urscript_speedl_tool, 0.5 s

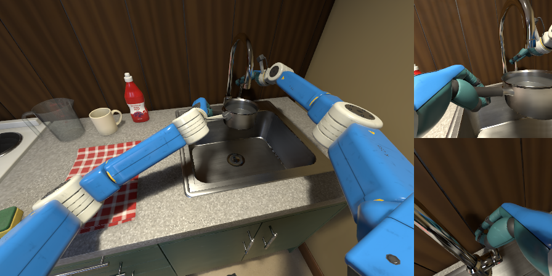R 153 319 777, -82 49 30, 40 11 91, 0, tips 14 40 123, 21 47 124, 5 47 122. L 19 339 512, 43 74 51, 36 38 -85, 0, tips 14 -39 123, 20 -46 123, 5 -46 122. Base. Head -12 41. Camera 456, 0 66 75, 100 0 0

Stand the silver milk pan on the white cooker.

speedl(in_tool([0.001, -0.004, 0.005, 0.00, 0.00, 0.00]), a=5) # right
rq_move(255) # right
set_thumb([0.000, -0.002, -0.002]) # right
set_index([0.002, 0.003, -0.001]) # right
set_middle([0.000, 0.000, 0.000]) # right
speedl(in_tool([0.000, 0.000, 0.000, 0.00, 0.00, 0.00]), a=5) # left
rq_move(255) # left
set_thumb([0.000, 0.000, 0.000]) # left
set_index([0.002, -0.008, 0.005]) # left
set_middle([0.000, -0.002, 0.000]) # left
set_base([0.000, 0.000, 0.000])
set_head([0.00, 0.00])
